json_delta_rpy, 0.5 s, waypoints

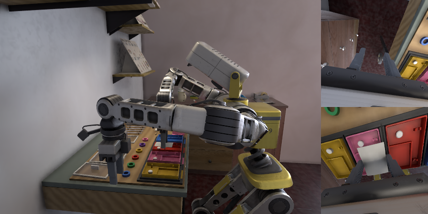R 353 23 89, 1 6 -100, -8 -99 -6, 57. L 473 369 138, -1 0 -100, -7 -100 0, 46. Base. Camera 296 911 479, 8 -97 -24, -100 -8 -2

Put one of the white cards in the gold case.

{"right": {"position": {"x": -18.0, "y": 122.0, "z": -11.4}, "rotation": {"roll": 1.7, "pitch": -0.1, "yaw": 0.0}, "grip": 0.51}, "left": {"position": {"x": 0.2, "y": -0.2, "z": -0.1}}}
